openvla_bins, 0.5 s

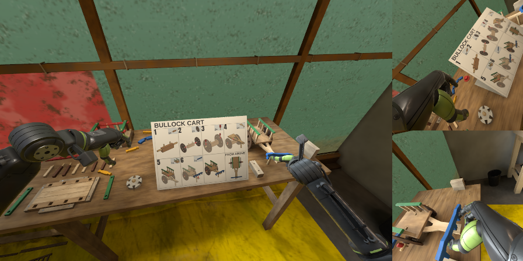R 386 126 647, -25 4 97, 97 7 25, 38, tips 14 11 124, 15 82 125, 6 45 63, -10 43 56, -22 42 50. L -264 80 497, 2 64 77, -42 70 -57, 41, tips 15 -9 124, 15 -85 126, 6 -43 74, -10 -40 66, -22 -39 60. Base. Camera 581, 0 -81 -58

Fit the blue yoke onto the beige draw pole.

128 131 134 131 131 130 61 128 128 128 128 128 128 128 128 128 128 128 128 128 128 128 128 128 128 128 128 128 109 128 128 128 128 128 128 128 128 128 128 128 128 128 128 128 128 128 128
